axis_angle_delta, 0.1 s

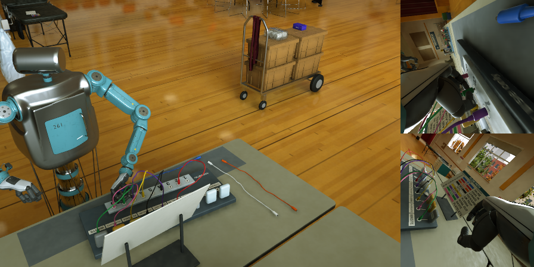R 471 -351 293, 34 16 -93, 84 39 37, 9, tips 17 30 106, 18 64 108, 7 43 74. L 507 21 57, 80 -23 -55, 27 96 0, 2, tips 18 -34 106, 18 -56 109, 7 -45 63. Base. Camera 1620 -679 1244, -56 63 -53, 75 66 0

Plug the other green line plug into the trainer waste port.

right position: 0.0 0.0 0.0; gripper: 0.9; thumb: 0.0 0.0 0.0; index: 0.0 0.0 0.0; middle: 0.0 0.0 0.0
left position: -0.1 0.3 -0.8; rotation: 0.66 0.67 0.34 0.4; gripper: 0.0; thumb: 0.4 -2.0 -1.3; index: 0.5 2.0 -1.5; middle: 0.0 0.0 0.0
base: 0.0 0.0 0.0
